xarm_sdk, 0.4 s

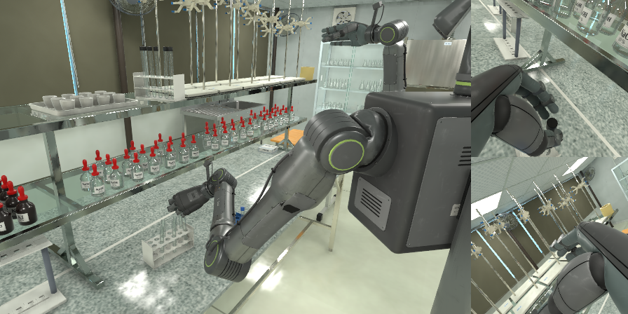R 726 8 860, 44 87 -24, 89 -38 25, 114, tips 18 -13 147, 25 124 148, 5 125 149, -15 125 145, -33 123 122. L 630 598 207, 69 25 -68, 41 -91 8, 24, tips 18 -35 148, 28 -77 149, 7 -77 149, -12 -48 79, -26 -47 70. Camera -455 572 793, 93 -17 -33, -17 -99 2
right.set_servo_cartesian([725.6, 8.0, 860.0, 133.6, -69.9, 111.2])
right.set_gripper_position(850)
right.move_thumb(17.8, -12.6, 147.0)
right.move_index(25.1, 124.1, 148.4)
right.move_middle(4.7, 124.6, 149.1)
right.move_ring(-14.9, 125.1, 144.7)
right.move_little(-33.4, 122.9, 122.4)
left.set_servo_cartesian([629.9, 598.1, 207.3, 173.3, -46.7, 28.9])
left.set_gripper_position(182)
left.move_thumb(17.7, -34.8, 148.4)
left.move_index(28.1, -77.0, 149.2)
left.move_middle(7.2, -77.1, 149.3)
left.move_ring(-11.7, -48.0, 78.7)
left.move_little(-25.7, -46.8, 70.5)

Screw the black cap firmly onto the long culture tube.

right.set_servo_cartesian([725.2, 7.9, 860.1, 133.7, -69.9, 111.2])
left.set_servo_cartesian([630.9, 596.3, 207.0, 170.5, -44.6, 50.3])
left.set_gripper_position(184)
left.move_thumb(17.0, -34.3, 147.5)
left.move_index(28.1, -76.8, 149.1)
left.move_middle(7.2, -77.0, 149.2)
left.move_ring(-11.8, -48.3, 78.1)
left.move_little(-25.0, -46.7, 70.3)
